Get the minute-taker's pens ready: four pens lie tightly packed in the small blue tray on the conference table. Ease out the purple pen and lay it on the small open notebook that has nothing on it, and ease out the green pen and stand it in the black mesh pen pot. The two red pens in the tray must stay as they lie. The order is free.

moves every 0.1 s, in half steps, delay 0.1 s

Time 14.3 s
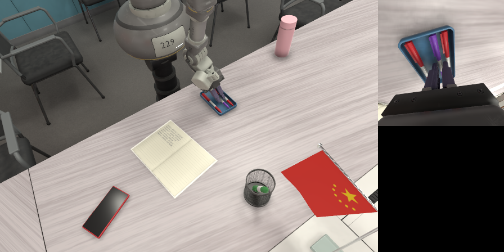C553 R516687426538592486581474552013e500551416

hold
R500500500500500500497
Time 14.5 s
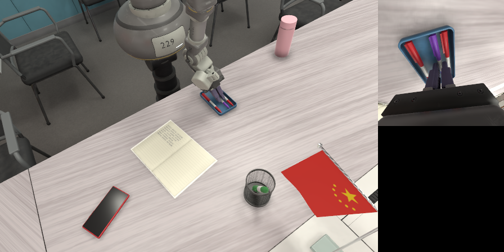C553 R516687426538591486581474552010e500551416

hold
hold
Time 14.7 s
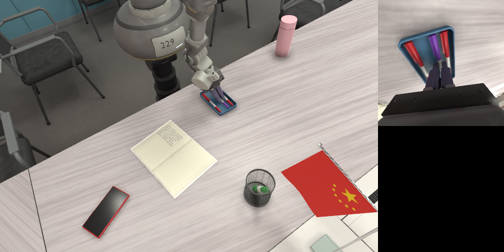C553 R516687426538591486581474552008e500551416

hold
hold
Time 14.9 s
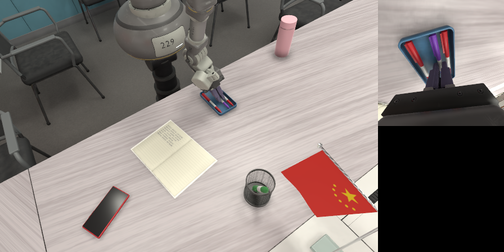C553 R516687426538591486581474552008e500551416

R500492500
R497480497
R489462485501502502500
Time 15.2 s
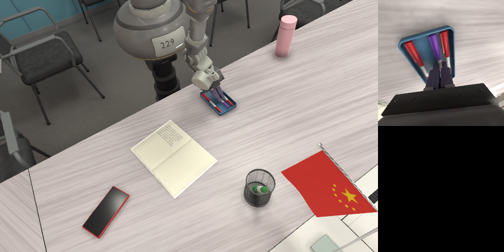C553 R516687426538591486581474552008e500550416

R476446471499506503500
R459440444496512506500
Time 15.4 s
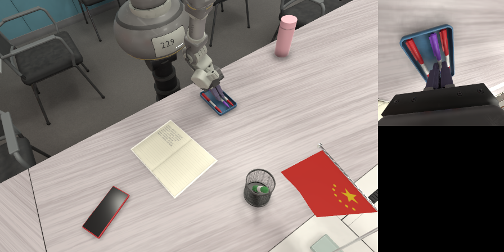C553 R515683425537592486582474551008e498545416

R440444422496516511500e453430499
R426456400495522513500e447440495
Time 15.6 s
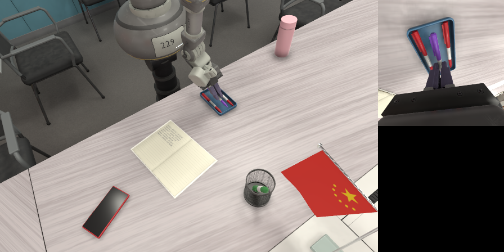C553 R511678420535592484584477549008e494539416

R417466388495524513500e443454491
R412478384494526516500
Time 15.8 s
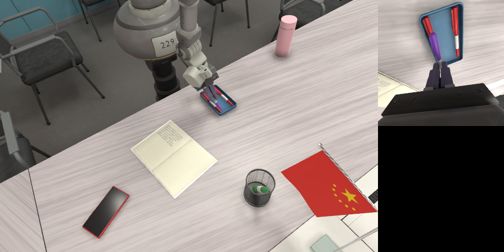C553 R505675411531593481588480544008e489535415

R411486382494526516500
R411500382494526516500
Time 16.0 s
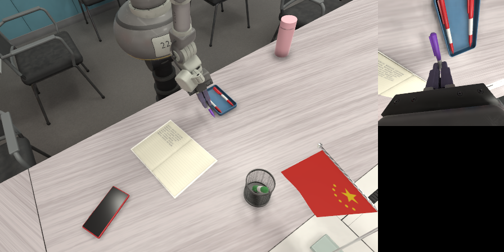C553 R498673402525594477591485537008e485533414

R411512382494526516500
R413524386493526514500
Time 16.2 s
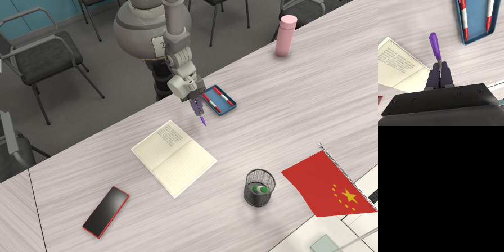C553 R490673392519595474595489531008e481534412

R416532391493524514500
R424540400494520511500
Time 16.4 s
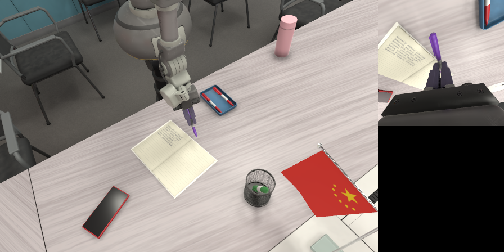C553 R483675382513595472597494523008e477537410

R434544412496514511500
R449546431496510506500
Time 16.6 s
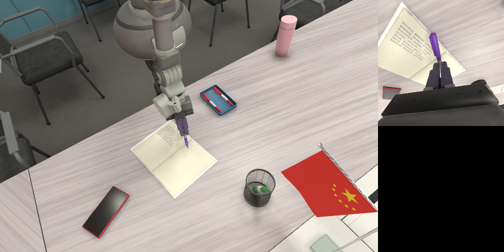C553 R477679373508595470598497518008e474541407

R462544451
R479534472
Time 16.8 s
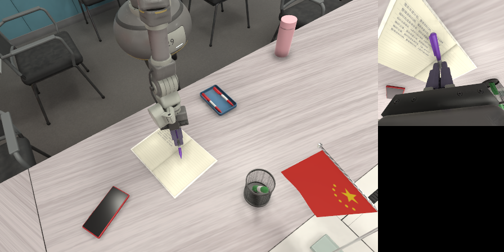C553 R472683367506595469599499515008e472546405

R490522487
hold
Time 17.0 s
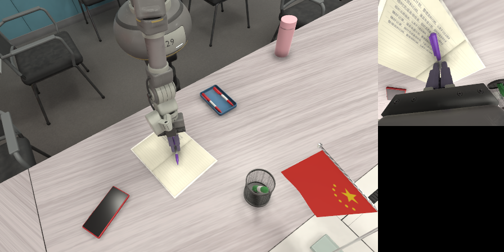C553 R471686365505595469599499515008e471548404

R500504500
hold
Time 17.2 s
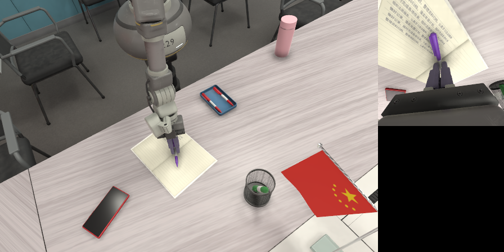C553 R470686365505595468599499515008e471549404

hold
R500500500501500502514
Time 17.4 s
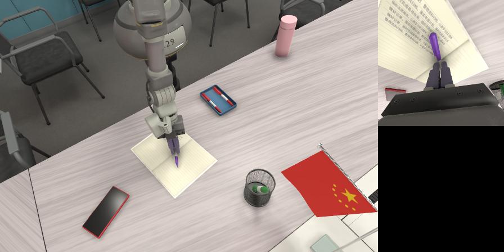C553 R470686365505595468599499515008e471549404

hold
hold
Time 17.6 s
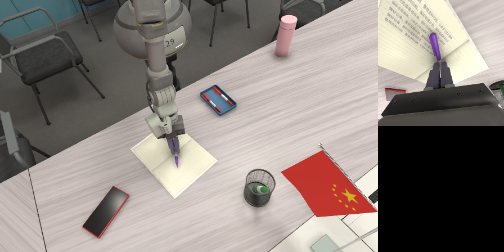C553 R470687365505595469599500515008e471549404

hold
hold
